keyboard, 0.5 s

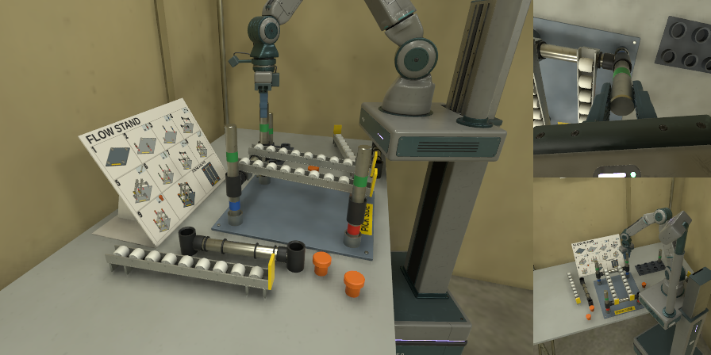R -8 234 948, 0 100 0, 4 0 100, 27. Base. Camera 1227, 0 43 90, 100 0 0

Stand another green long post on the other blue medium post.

> f1 w1 z23
